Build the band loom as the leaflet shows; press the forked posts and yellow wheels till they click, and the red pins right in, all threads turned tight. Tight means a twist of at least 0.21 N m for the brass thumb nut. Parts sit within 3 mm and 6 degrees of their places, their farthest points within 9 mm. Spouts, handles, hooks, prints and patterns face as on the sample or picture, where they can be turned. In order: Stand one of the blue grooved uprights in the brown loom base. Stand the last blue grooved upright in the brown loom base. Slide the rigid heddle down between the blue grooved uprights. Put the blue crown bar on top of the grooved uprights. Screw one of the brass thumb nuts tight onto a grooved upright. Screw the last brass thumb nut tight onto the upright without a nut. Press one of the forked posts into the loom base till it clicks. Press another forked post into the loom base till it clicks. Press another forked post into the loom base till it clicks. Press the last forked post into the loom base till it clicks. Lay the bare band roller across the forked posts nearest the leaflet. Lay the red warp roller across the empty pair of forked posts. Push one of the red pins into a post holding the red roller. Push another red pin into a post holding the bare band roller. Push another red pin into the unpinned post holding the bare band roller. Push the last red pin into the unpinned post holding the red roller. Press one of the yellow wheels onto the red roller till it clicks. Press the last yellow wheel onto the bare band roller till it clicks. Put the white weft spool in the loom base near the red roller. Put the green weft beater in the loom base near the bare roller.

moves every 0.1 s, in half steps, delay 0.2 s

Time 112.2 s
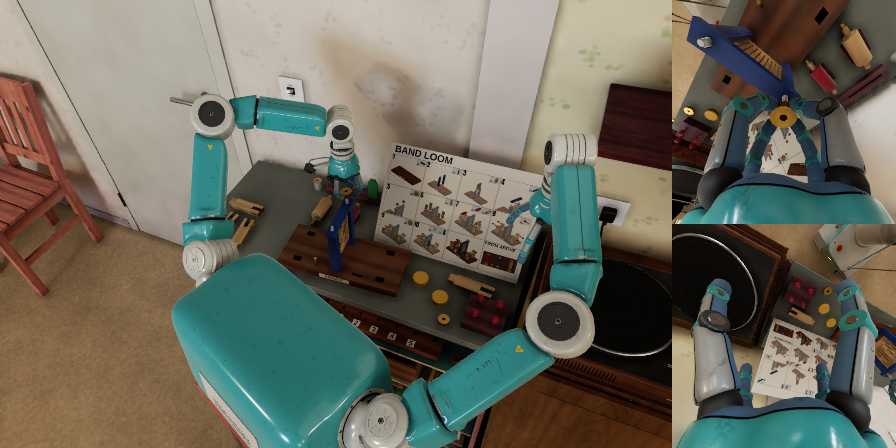C546 R584689416500600499432500573126t500427623i572500623m500572623r428500623e569667353 L485719494500600500411500546024t500517623i518500623m500480623r481500623e414652486

L499496497i485498493r515498493
Li485498493r515498493
L498498499i485498493r515498493
L496504499i485498493r515498493
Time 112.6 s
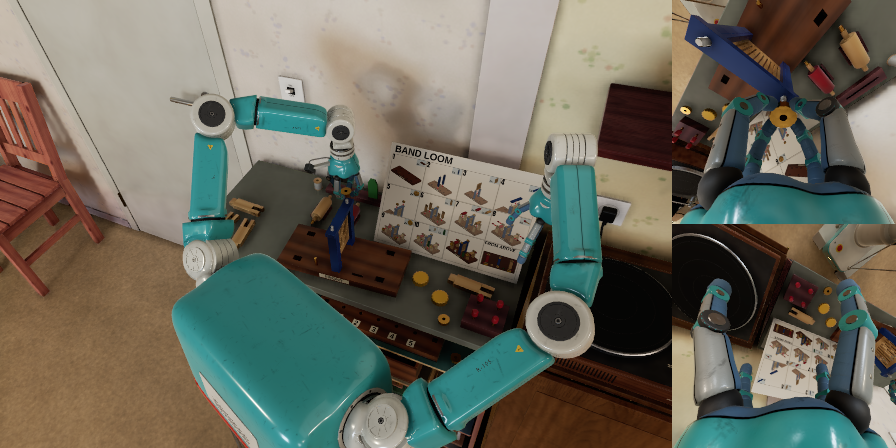C546 R584689416500600499432500573126t500427623i572500623m500572623r428500623e569667353 L485719494500600500411499546024t500517623i518500623m500480623r481500623e415651486

L496512499499500502500i485498493m500513494r515498493
L496514499i485498493r515498493
L496512499t500489494i485498493r515498493
L496508499502500501500i485498493r515498493
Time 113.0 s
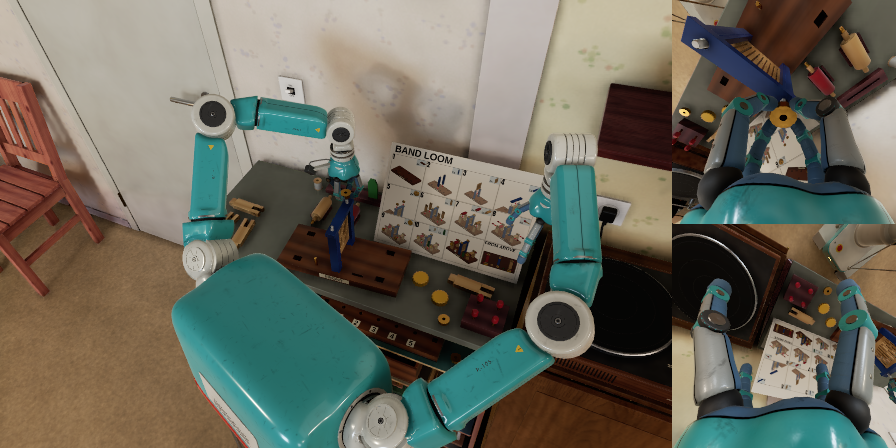C546 R584689416500600499432500573126t500427623i572500623m500572623r428500623e569667353 L485722494499600500411499546024t500517623i518500623m500480623r481500623e415652486

L499506497i485498493r515498493
L499506497i485498493r515498493
L498508499i485497493r515497493
L497510501i485497493r514497493
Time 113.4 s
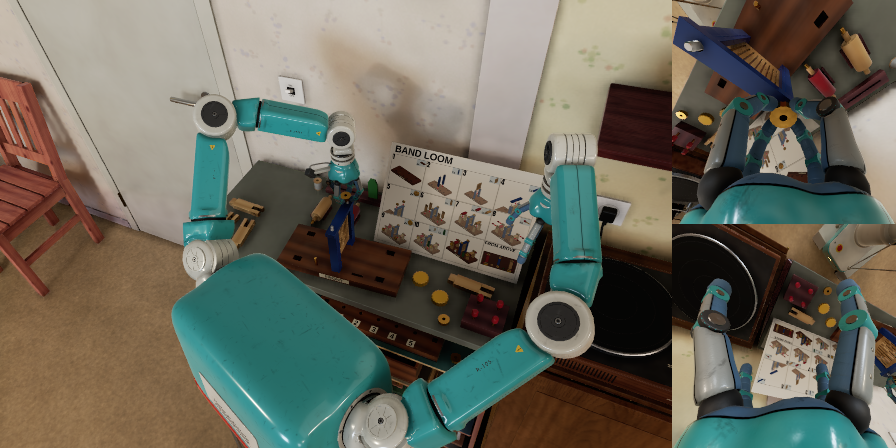C546 R584689416500600499432500573126t500427623i572500623m500572623r428500623e569667353 L484724494498600501411498546024t500517623i518500623m500480622r481500623e416652487

L498510499i486497494r514497494
L498510499i486497493m500512495r514497494
Li486497493r514497494
Li486497493r514497494
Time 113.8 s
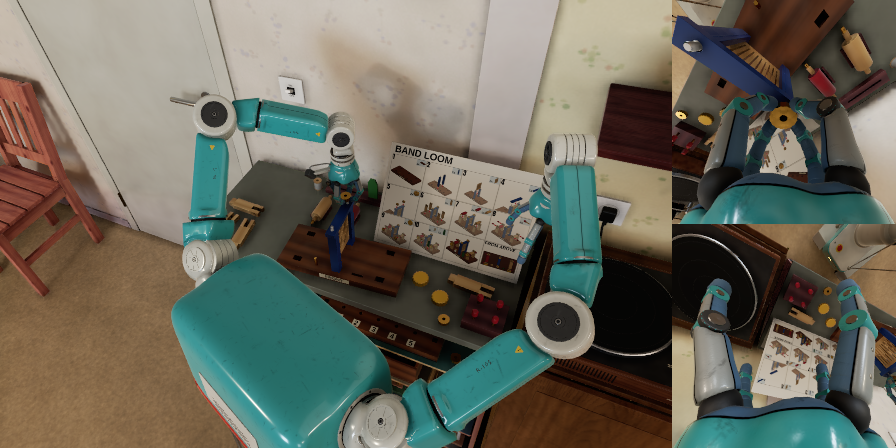C546 R584689416500600499432500573126t500427623i572500623m500572623r428500623e569667353 L484724494499600501411498546024t500517622i518500623m500480622r481500623e415652487

Li486497494r514497494
L497508501i486497494r514497494
L497496501i486497494r514497494
L498484499i486497494r514497494
L498482499i485497494m500513495r514497494
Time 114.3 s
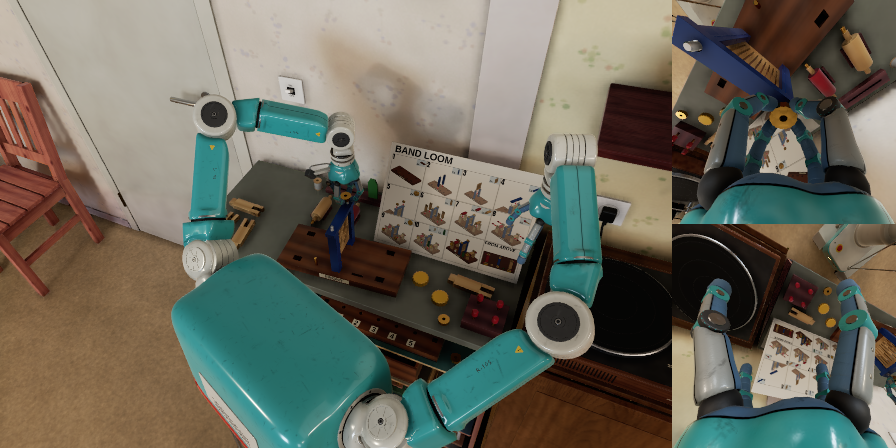C546 R584689416500600499432500573126t500427623i572500623m500572623r428500623e569667353 L484724494499600501411498546024t500517622i519500623m500480622r481500623e415652487

Li485497493r515497493
Li485497493m500514494r515497493
Li485497493r515497494
L501498498i485497493r515497494
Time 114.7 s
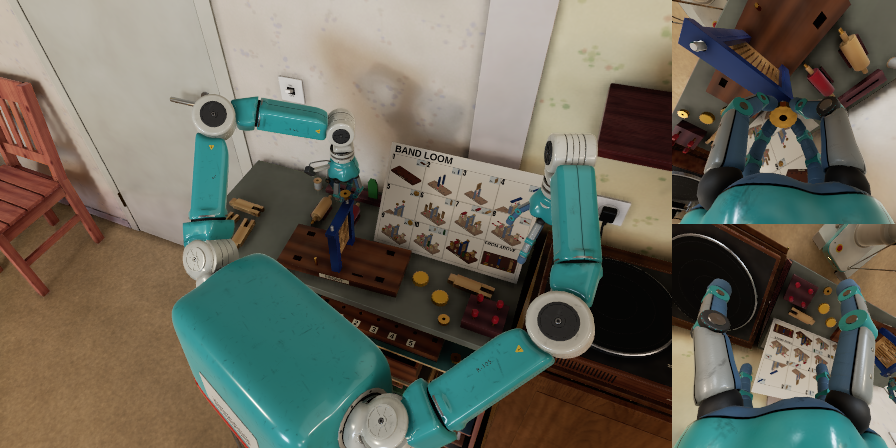C546 R585689416500600499432500573126t500427623i572500623m500572623r428500623e569667353 L484722494498600501411498546024t500517622i519500623m500480623r481500623e415652486

L501500498498500499500i485497493r515497494
L501504498496502499500i485497493r515497493
L501506498i485497493r515497493
L501506498i485497493r515497493
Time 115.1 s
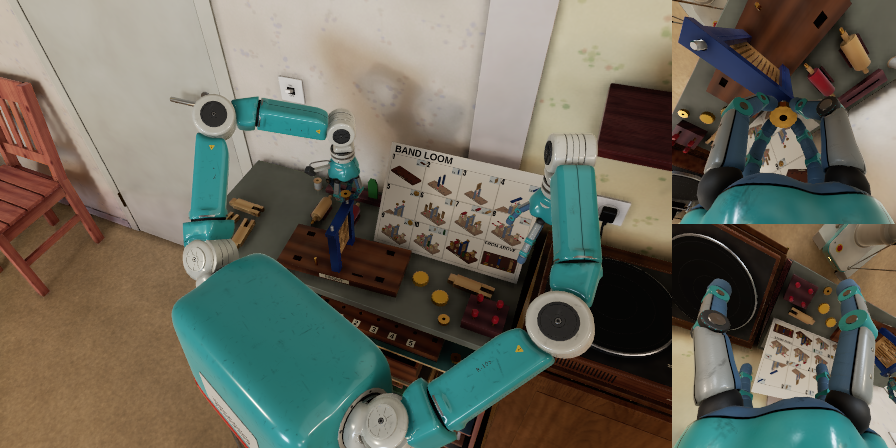C546 R585689416500600499432500573126t500427623i572500623m500572623r428500623e569667353 L484722494498600500411498546024t500517622i519500623m500480623r481500623e415652486

L499506497i485497493r515497493
L496508499i485497493r515497493
L498506499i485497493r515497493
L498504499i485497493r515496493
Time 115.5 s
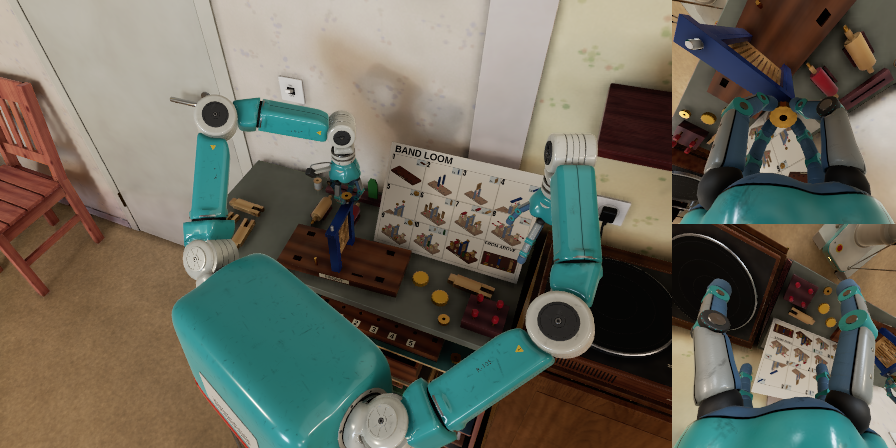C546 R585689416500600499432500573126t500427623i572500623m500572623r428500623e569667353 L485724494499600499411499546024t500517622i519500623m500480623r481500623e416653487

Li485496493r515496493
Li485496493r515496493
Li485496493r514496493
Li485496493r515496493
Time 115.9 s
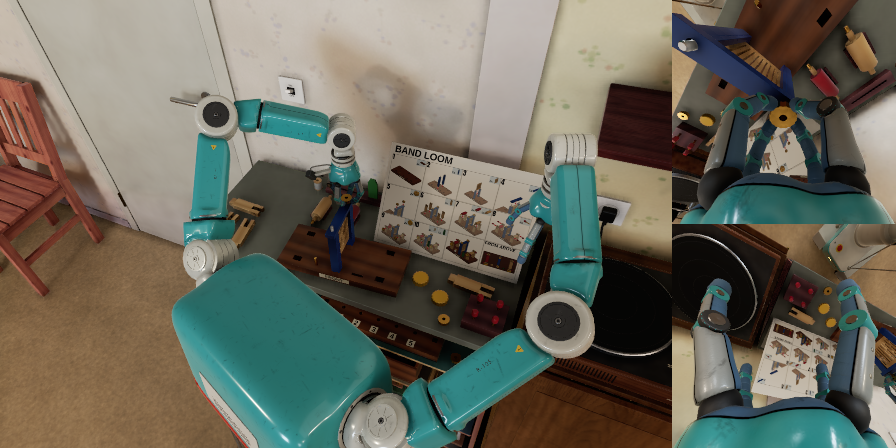C546 R585689416500600499432500573126t500427623i572500623m500572623r428500623e569667353 L485725494499600499411499546024t500517622i519500623m500480623r481500623e416653488

Lt500490495i486496493m500513494r514496493
L499498497500506500500i486496493r514496493
L499498497500520500500i486496494m500513495r513496494
L500498500498558499500i487496494r513496494
L500498500498596499500i487496494m500512495r513496494
L500498500500614500500i486496493m500513494r513496494e499518514
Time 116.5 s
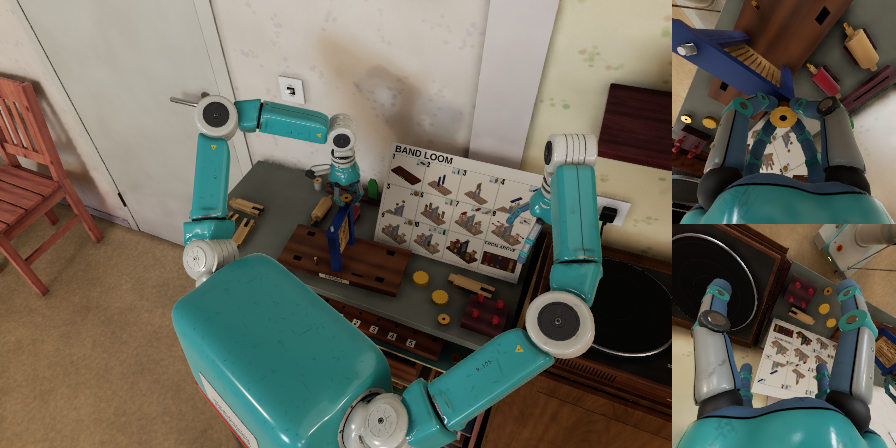C546 R585689416500600499432500573126t500427623i572500623m500572623r428500623e569667353 L485725494499600499415499552024t500517622i519500623m500480623r481500623e416654488

L501498498500616500500i486496493r513496494
L501498498500618500500t500491496i487496494r513496494
L501498498500618500500i487496494r513496494
L501498498500618500500i487496494m500512495r513496494e497516512
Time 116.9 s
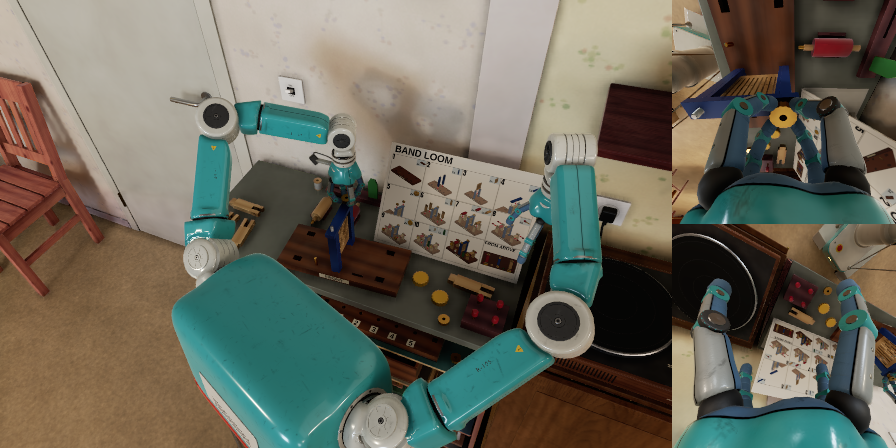C546 R585689416500600499432500573126t500427623i572500623m500572623r428500623e569667353 L485725494499600500476499597024t500517622i519500623m500480623r481500623e415658491

L501498498500618500500i487496494r513496494
L500498496498618499500i487496494r513496494
L500498496498618499500i487496494r513496494e496518511
L500498496500616500500i487496494r513496494
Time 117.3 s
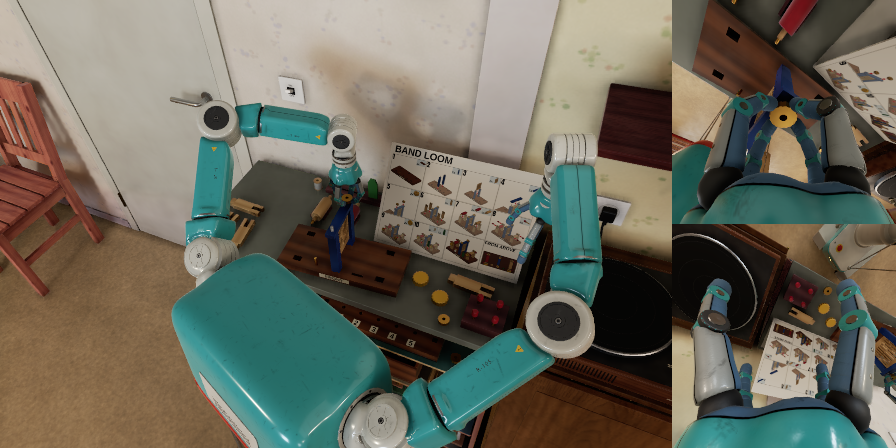C546 R585689416500600499432500573126t500427623i572500623m500572623r428500623e569667353 L485726494499600501560499580024t500518623i519500623m500480623r481500623e414662494

L500498496500618500500i487496494r513496494
L499498497498618499500i487496494r513496494e496516509
L499498497499618497500i487496495r513496495
L499498497501618498500i487496494r513496495
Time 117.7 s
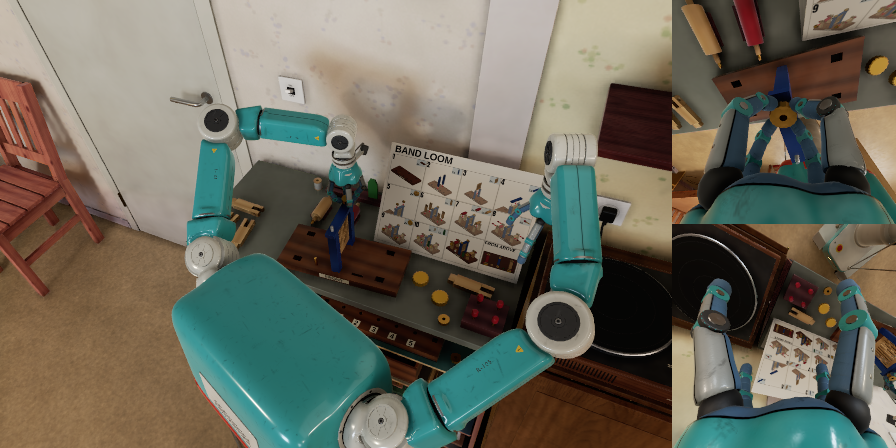C546 R585689416500600499432500573126t500427623i572500623m500572623r428500623e569667353 L486726494501600501600499504024t500518623i519500623m500480623r481500623e414666497

L497498497500618500500i487496494r513496495e501516509
L497500497500616500500i487496494r513496494
L497500497498616499500i487496494r513496494
L496498499498618499500i487496494r513496494e500514506
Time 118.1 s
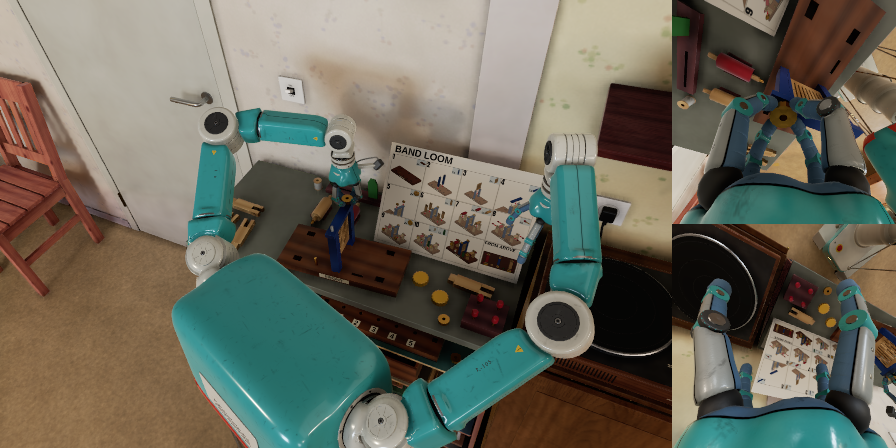C546 R584689416500600499432500573126t500427623i572500623m500572623r428500623e569667353 L485726494502600500567499426024t500518623i519500623m500480623r481500623e413670499

L498498499500618500500i487496494r513495494
L498498499501618498500i487495494r513495495
L498500499500618500500i487495494r513495495e501514507
L496500499500618500500i487495494r513495495
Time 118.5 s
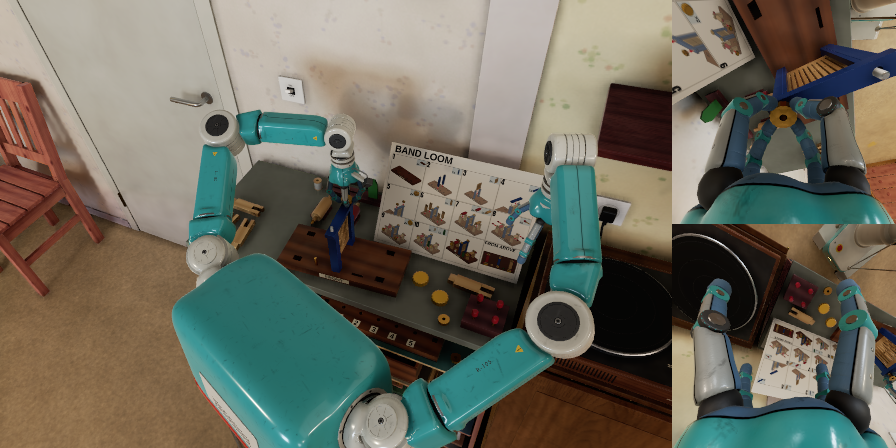C546 R585689416500600499432500573126t500427623i572500623m500572623r428500623e569667353 L485726494501600499486499401024t500518623i519500623m500480623r481500623e413673500

L498498499500618500500i487495494r513495494
L497498501498618499500i487495494r513495494e502514505
L500498500498610499500i487495494r513495494
L498498499500568500500i486495494r512495495
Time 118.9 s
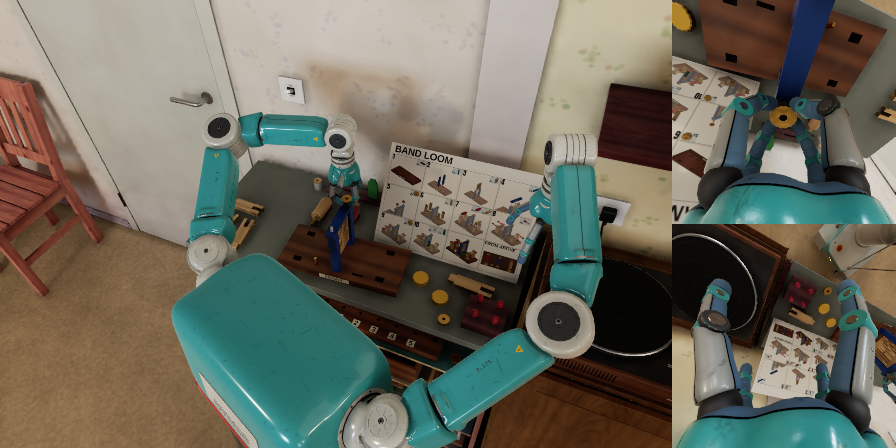C546 R585689416500600499432500573126t500427623i572500623m500572623r428500623e569667353 L485726494500600498421499439024t500518623i519500623m500480623r481500623e413676502

L498498499500524500500i487495494r513495495
Li486495494r513495495
Li486495494r513495495
Lt500493497i490497496m500509496r510497496
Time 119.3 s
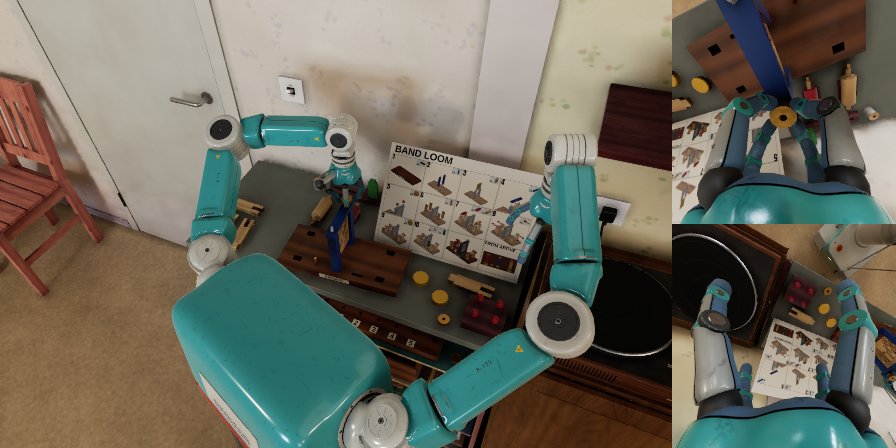C546 R585689416500600499432500573126t500427623i572500623m500572623r428500623e569667353 L485726494499600498400499498024t500518623i519500623m500480623r481500623e414678503

Lt500498499i496499499m500503499r503499499
L499500497500498500500t500501500i501500500m500499500r499500500
L499500497500492500500t500502500i502500500m500498500r498500500
L498500499500482500500t500503500i503500500m500497500r497500500
L500498500500446500500t500504500i504500500m500496500r496500500
L500496500501408498500t500505500i505500500m500496500r496500500e496484494
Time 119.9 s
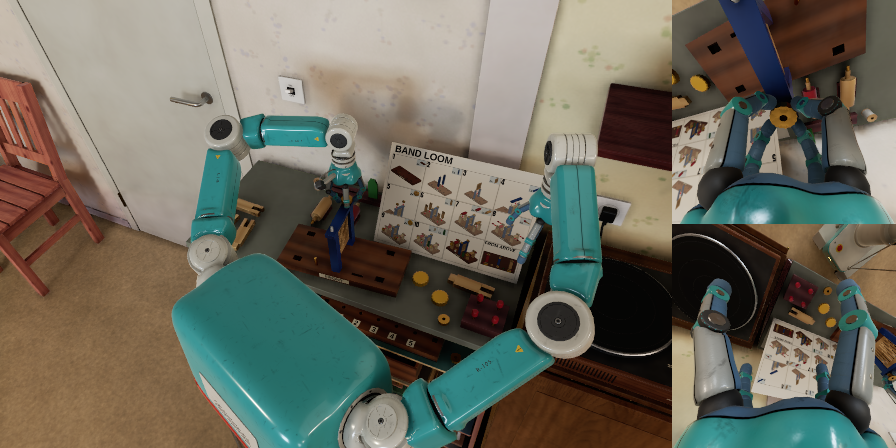C546 R585689416500600499432500573126t500427623i572500623m500572623r428500623e569667353 L485726494499600498400499494028t500520623i521500624m500478623r479500624e414678503

L500496500503390499500m500498500
L498496499502386501500i502500499
L498498499500386500500
L497498501500386500500e494484493
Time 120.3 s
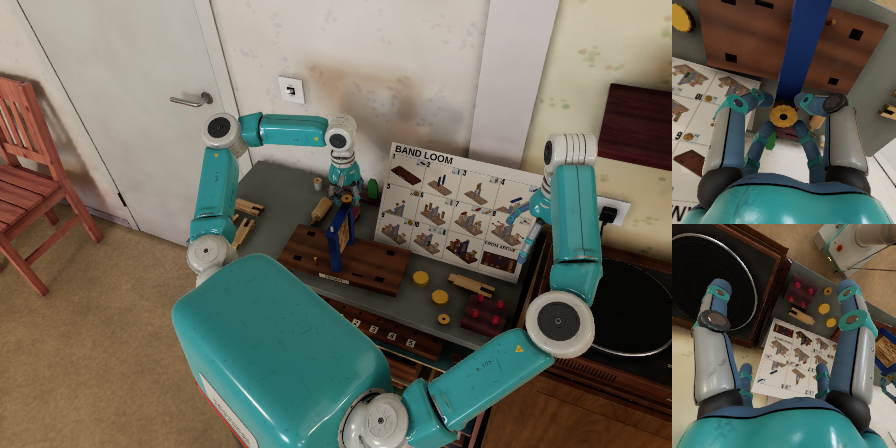C546 R584689416500600499432500573126t500427623i572500623m500572623r428500623e569667353 L485726494500600499426499433037t500525623i525500624m500475623r475500624e413676502

L496496500502386501500
L496494499502386501500
L499496497500386500500e499484491
L499498497500386500500
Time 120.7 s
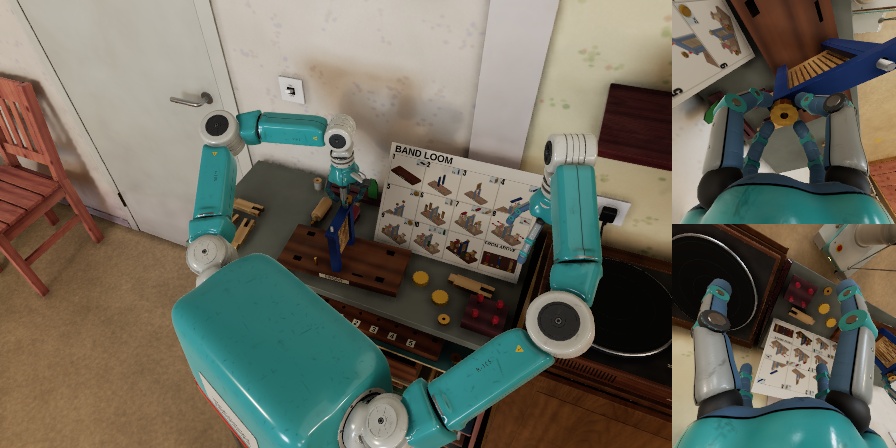C546 R584689416500600499432500573126t500427623i572500623m500572623r428500623e569667353 L485726494501600500502500400037t500525623i525500623m500475623r475500624e413673500

L498496499501386503500
L498496499499386502500
L498498499500386500500e501482492
L499498497502386501500
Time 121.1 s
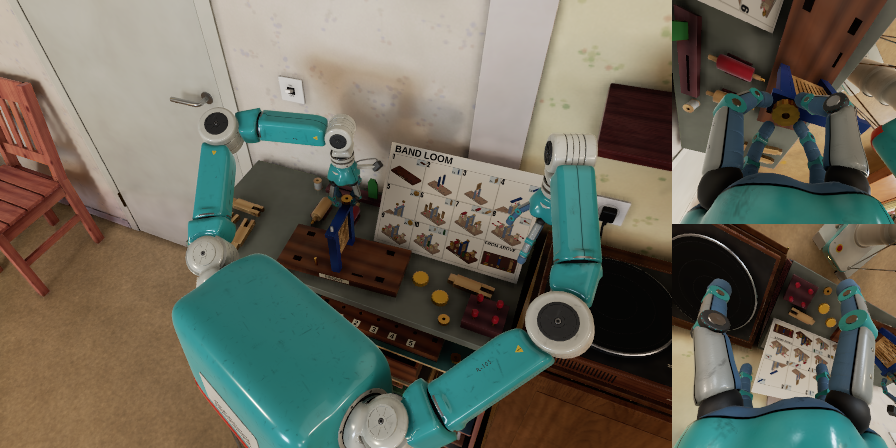C546 R585689416500600499432500573126t500427623i572500623m500572623r428500623e569667353 L484726494500600500577500436037t500525623i525500623m500475623r475500624e413670499

L499496497502386501500
L498498499500386500500
L498498499500386500500e501482487
L498496499502386501500
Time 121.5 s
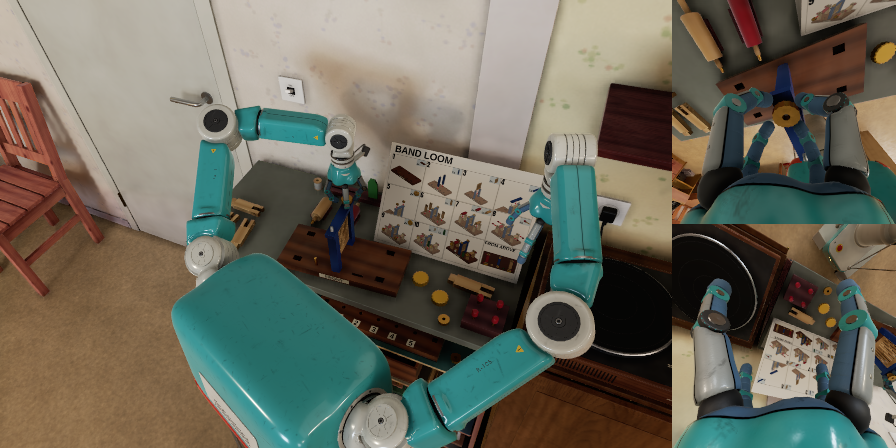C546 R585689416500600499432500573126t500427623i572500623m500572623r428500623e569667353 L485726494500600500599500516037t500525623i525500623m500475623r475500624e413666497

L499494497502386501500
L498496499500386500500
L498498499500386500500e501480487
L498498499500386500500
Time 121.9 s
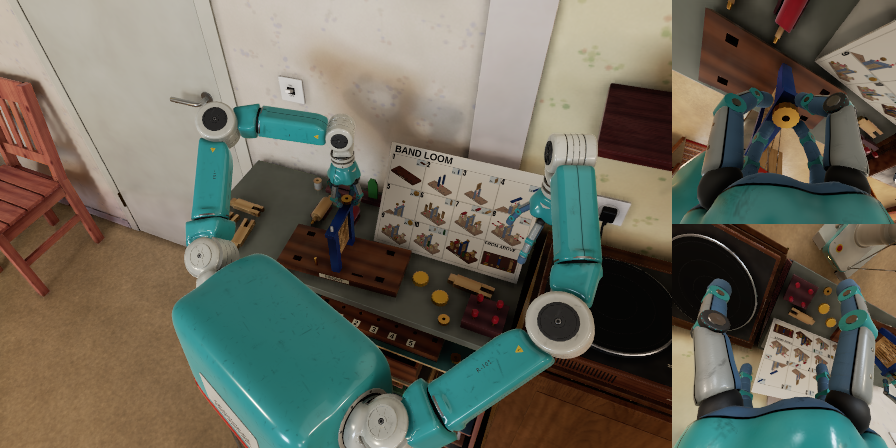C546 R585689416500600499432500573126t500427623i572500623m500572623r428500623e569667353 L484726494500600500552501585037t500525623i525500623m500475623r475500624e413663495

L499498497502386501500
L498498499502386501500
L498496499500386500500e505476483
L498496499500386500500
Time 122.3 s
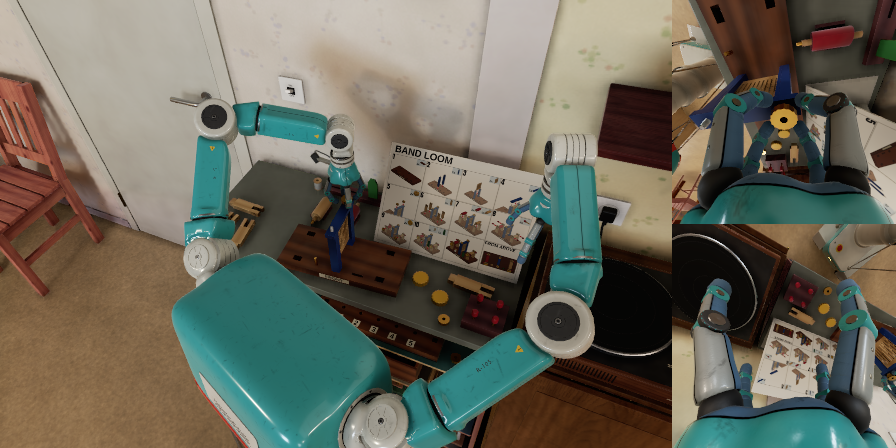C546 R584689416500600499432500573126t500427623i572500623m500572623r428500623e569667353 L484726494500600499470500595037t500525623i525500623m500475623r475500624e414659492

L498496499502386501500
L498498499500394500500
L498498499500432500500
hold
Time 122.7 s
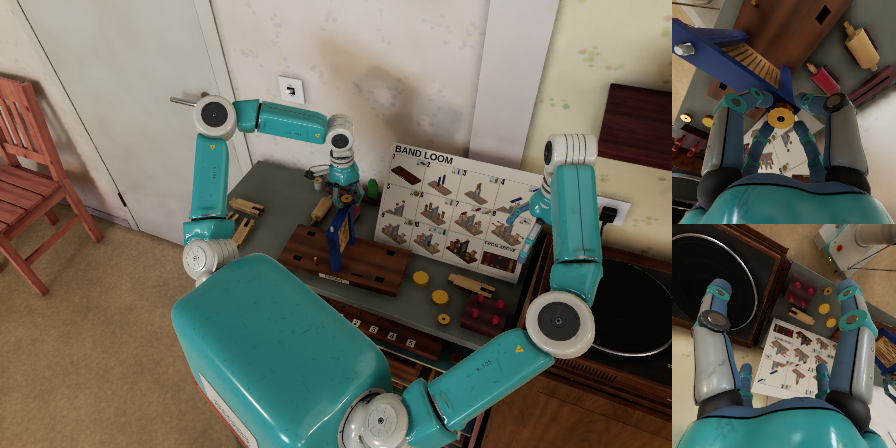C546 R585689416500600499432500573126t500427623i572500623m500572623r428500623e569667353 L484726494500600500409500540037t500525623i525500623m500475623r475500624e415654488

hold
hold
Lt500496500i493500500m500508500r506500499
L499496497500502500500i490500500m500510500
L499496497500508500500t500496500i496500500m500502500
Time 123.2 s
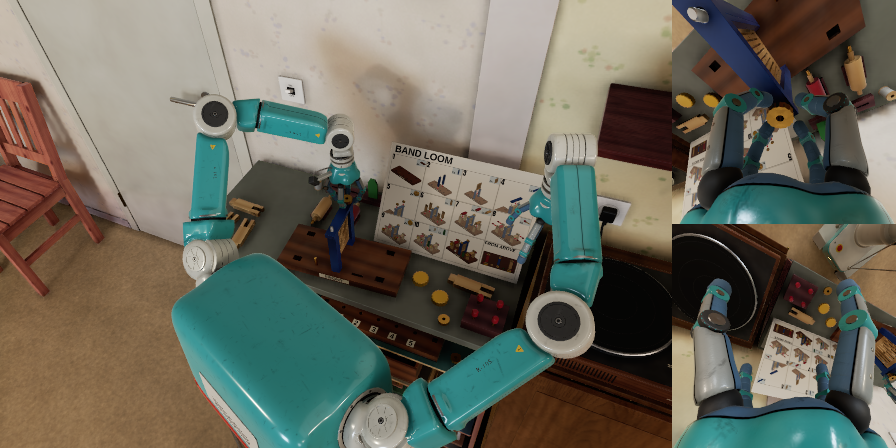C546 R585689416500600499432500573126t500427623i572500623m500572623r428500623e569667353 L484726494500600499402500521037t500525623i525500623m500475623r475500624e415653487

L498498499500520500500t500496500i501500500m500497500r505500500
L498498499500556500500t500496500r499500500
L501498498500592500500t500495500r499500500e495516513
L499498497500610500500t500499499i495500498m500506498r504500498
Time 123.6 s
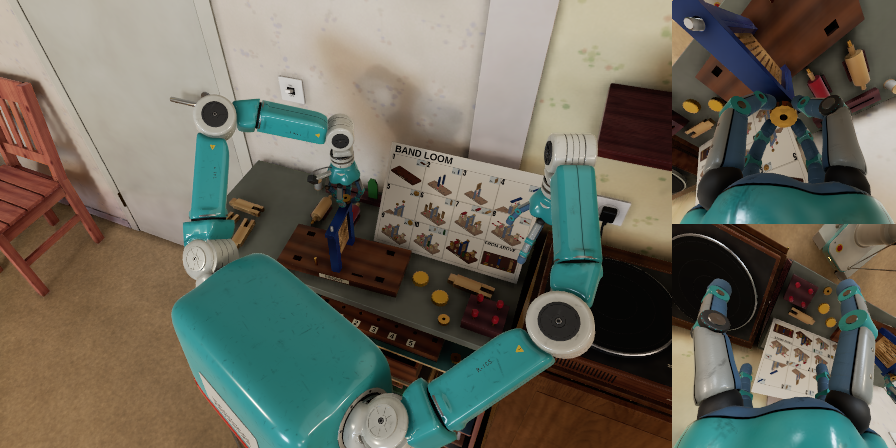C546 R585689416500600499432500573126t500427623i572500623m500572623r428500623e569667353 L484726494500600499404500528029t500521623i521500623m500478623r480500623e415653487

L499498497500614500500t500496497i489500496m500512496r510500496
L498498499498614499500t500495497i487500495m500514495r513500495e494518515
L498496499498614499500t500495498i491500497m500510497r508500497
L499496497500614500500t500496498i492500497
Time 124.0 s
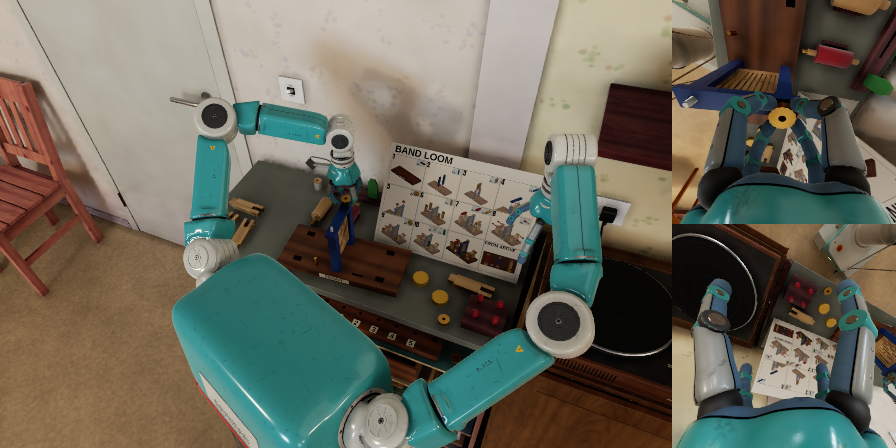C546 R585689416500600499432500573126t500427623i572500623m500572623r428500623e569667353 L485726494500600500460500592026t500518622i519500622m500478623r481500622e414657491

L499498497501614498500
L499498497501614498500e497518512
L498496499500614500500i492501497r508501497
L498496499500614500500
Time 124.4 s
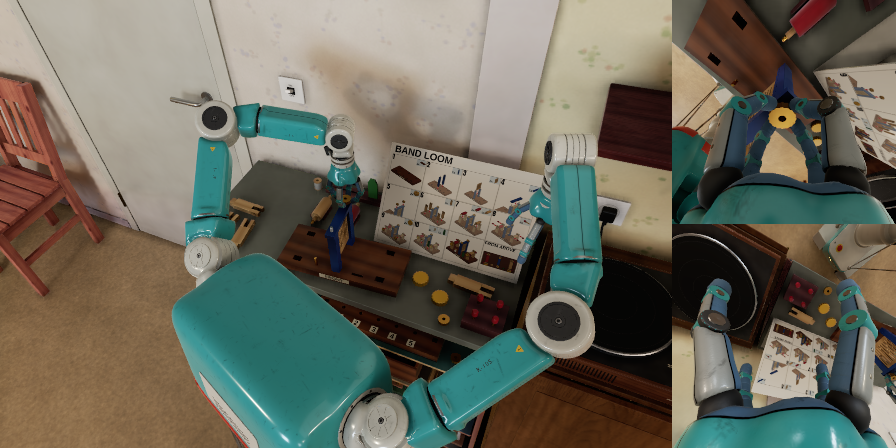C546 R585689416500600499432500573126t500427623i572500623m500572623r428500623e569667353 L485726494500600500543500590026t500518622i519500623m500479623r481500623e413662494

L498498499498614499500e499514508
L499498497500614500500
L499498497500614500500i492501497r508501497
L498498499498614499500i492501497r508501497
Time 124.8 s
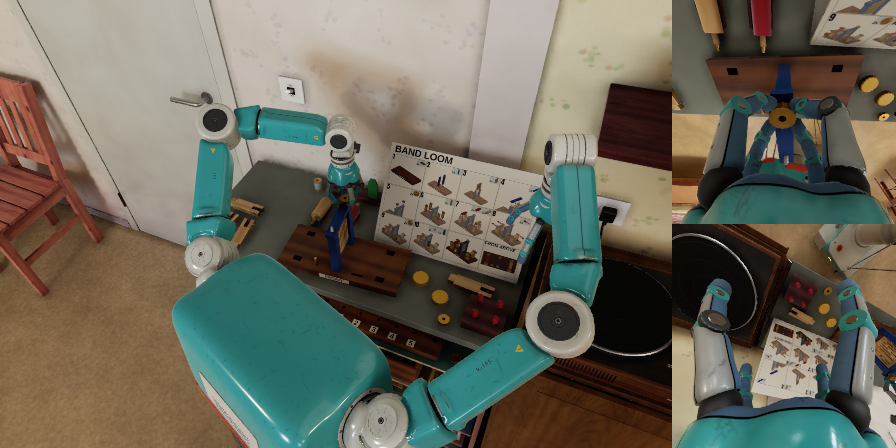C546 R585689416500600499432500573126t500427623i572500623m500572623r428500623e569667353 L484726494500600500596500527026t500518622i519500623m500479623r481500623e413665496

L498498499498614499500i492502497r508502497e499514508
L498498499501614498500i492502497r508502497
L501498498501616498500i492502497m500510496r508502497
L501498498500616500500t500497499i492502497r508502497e501514507
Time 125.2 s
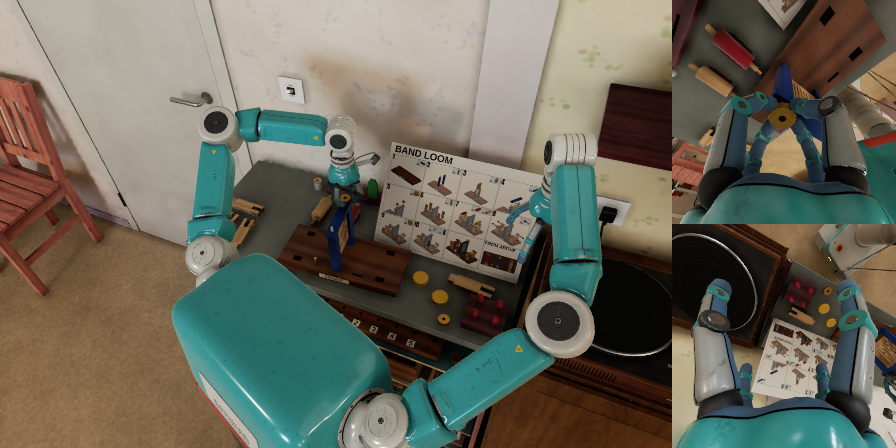C546 R584689416500600499432500573126t500427623i572500623m500572623r428500623e569667353 L484726494500600500584500445026t500518622i519500622m500479623r481500623e413669498

L500498500500614500500i492502497r508502497
L499498497500614500500i492502497m500509496r508502497
L499498497498614499500i492502497r508502497e500512506
L498498499498614499500t500496498i492502496r508503496
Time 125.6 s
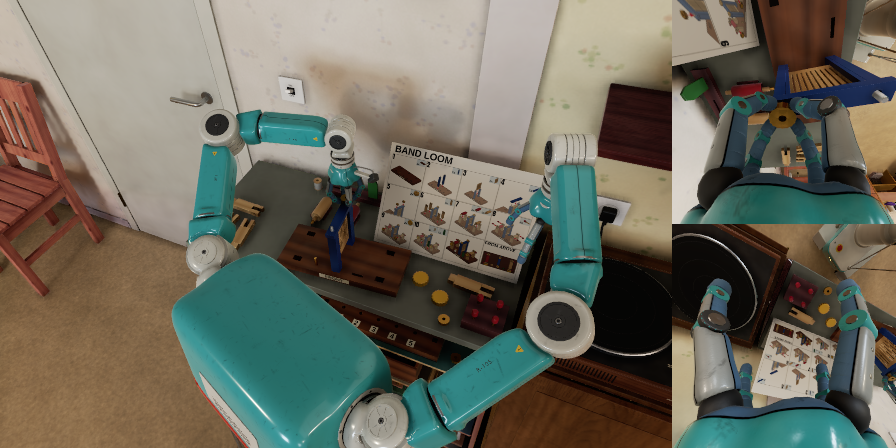C546 R585689416500600499432500573126t500427623i572500623m500572623r428500623e569667353 L485726494500600500513500401026t500518622i519500622m500479623r481500623e413672500

L498496499500614500500i491503496r509503496
L498498499500614500500i492503497r508503497e502514505
L499498497500614500500i491503497r508503497
L499496497500614500500i491503497r508503497
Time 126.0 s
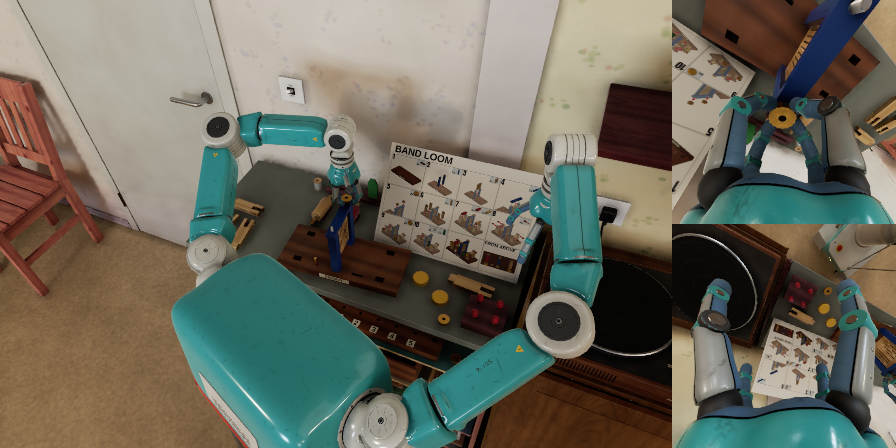C546 R585689416500600499432500573126t500427623i572500623m500572623r428500623e569667353 L484726494500600500434500425026t500518622i519500622m500479623r481500623e413675501

L499496497500608500500i491503497r508503497e503508503
L501498498500568500500i491503497r508503497
Li491503497r508503497
L498496499500504500500i491503496m500508497r508503496
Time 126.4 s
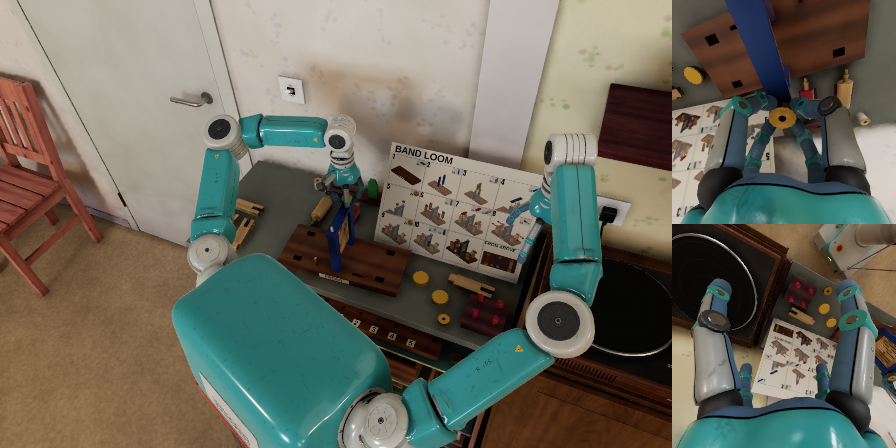C546 R585689416500600499432500573126t500427623i572500623m500572623r428500623e569667353 L484726494500600500400500494026t500518622i519500623m500479623r481500623e413678502

Li491503496r508503496
Li491503496r508503497
Lt500497499i493503497m500506498r506503498
L499498497500498500500t500499499i498501499m500502499r502501499
L499498497500496500500t500501500i501500500m500499500r499500500
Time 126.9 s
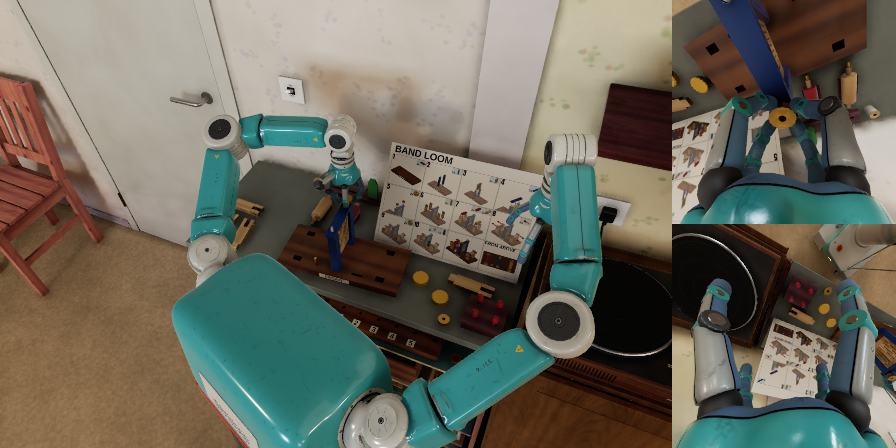C546 R585689416500600499432500573126t500427623i572500623m500572623r428500623e569667353 L484726494500600499400500499026t500518622i519500623m500479623r481500623e413678502

L499498497500494500500t500502500i502500500m500498500r498500500
L498496499500482500500t500503500i503500500m500497500r497500500
L500496500500444500500t500503500i503500500m500497500r497500500
L500498500500408500500t500503500i503500500m500498500r497500500
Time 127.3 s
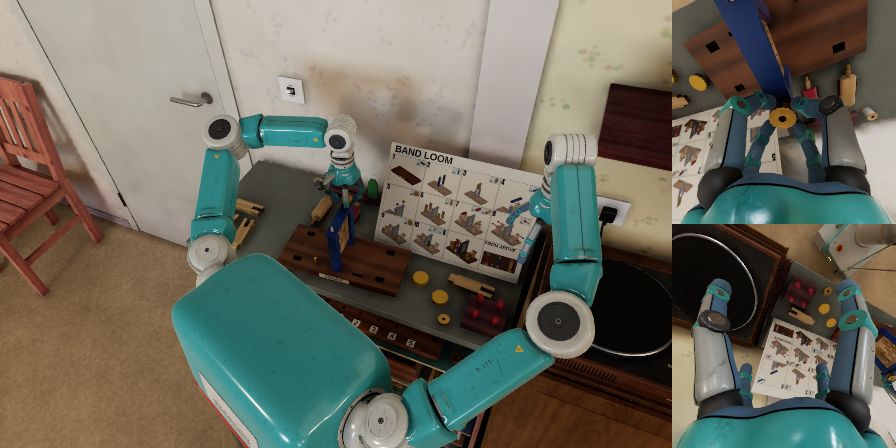C546 R585689416500600499432500573126t500427623i572500623m500572623r428500623e569667353 L484726494500600499400500494029t500519622i521500623m500477623r479500623e413678502

L500498500500390500500t500503501i503500500e500486494
L498496499502386501500t500503501r498500500
L498496499502386501500
L497498501500386500500
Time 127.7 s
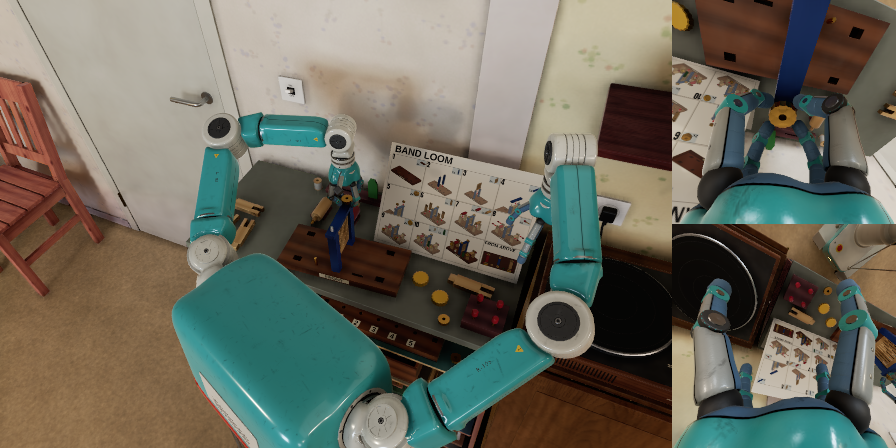C546 R585689416500600499432500573126t500427623i572500623m500572623r428500623e569667353 L485726495500600499426500432035t500523623i524500623m500474623r476500623e413676502

L497496501500386500500t500501500e497482492
L498496499500386500500
L497496497500386500500
L496498499500386500500
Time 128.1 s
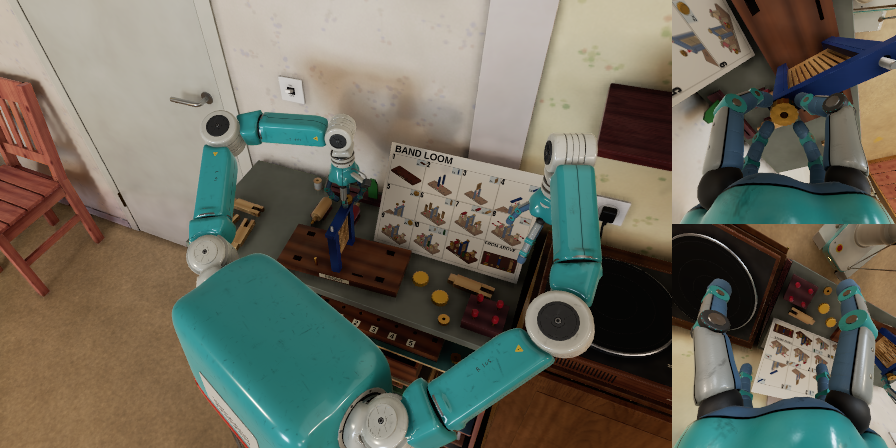C546 R585689416500600499432500573126t500427623i572500623m500572623r428500623e569667353 L485726495500600500502500400037t500525623i525500623m500474623r475500623e413673500

L498498499502386501500e499482491
L498496499502386501500
L499496497500386500500
L498498499500384500500
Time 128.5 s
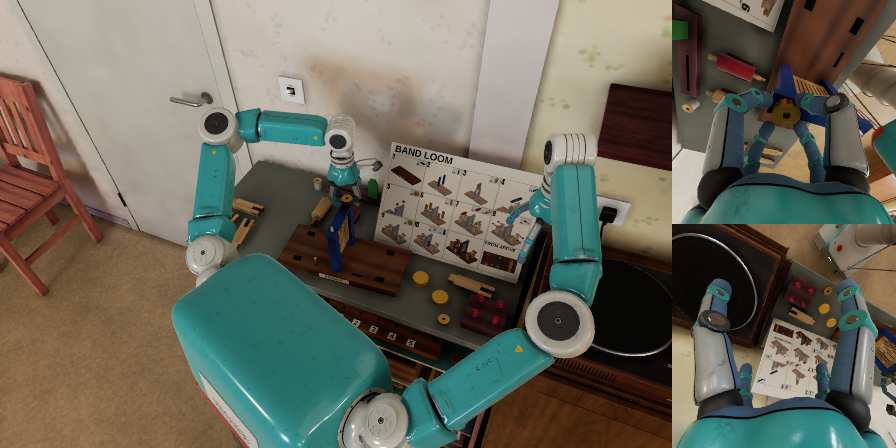C546 R585689416500600499432500573126t500427623i572500623m500572623r428500623e569667353 L484726495500600500577500436037t500525623i525500623m500474623r475500623e413670499

L498498499502386501500e500482489
L499496497502386501500
L499496497500386500500
L498498499500386500500e500482489
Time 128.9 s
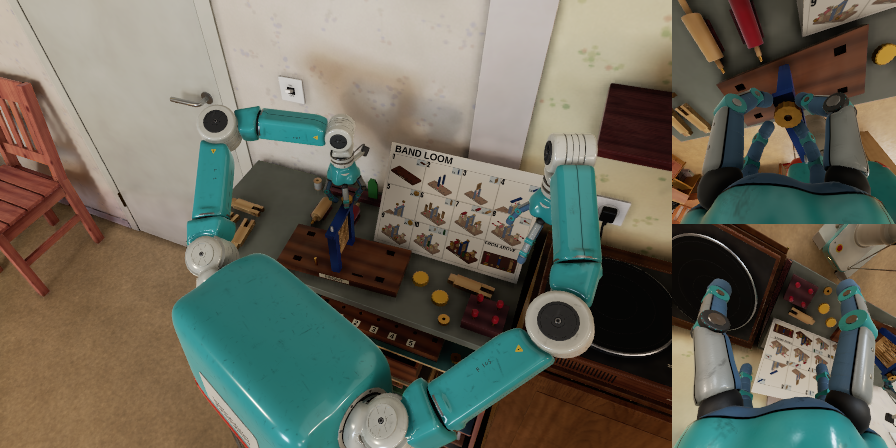C546 R585689416500600499432500573126t500427623i572500623m500572623r428500623e569667353 L484726495500600500600500506037t500525623i525500623m500474623r475500623e413667497

L498498499500386500500
L498496499502386501500
L498496499502386501500
L498496499500386500500e503478486
